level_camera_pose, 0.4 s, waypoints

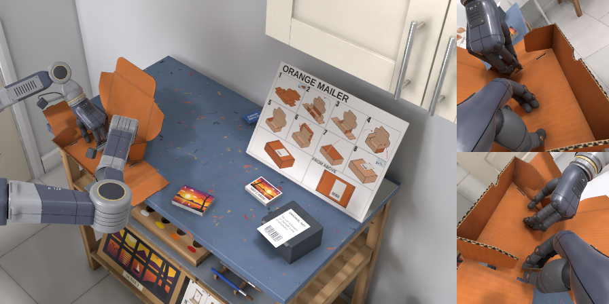R -304 1222 1306, 21 97 13, -55 1 83, 0, tips 15 40 125, 24 53 126, 6 53 125, -10 41 57, -21 40 52. L -415 1242 1393, 1 100 0, -81 1 58, 35, tips 16 -23 124, 24 -73 125, 6 -73 125, -10 -40 65, -21 -39 59. Base. Camera 2039, 0 68 74, 100 0 0
R424805577521597513445501583000t500500500i500500500m500500500r500500500l500500500 L396811598501600500419501558035t500500500i500500500m500500500r500500500l500500500 B500500500

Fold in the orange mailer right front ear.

R421811580536592516458500591000t502516495i498491497m499494498r499501499l500501499 L395813599499600501419499558038t500503501
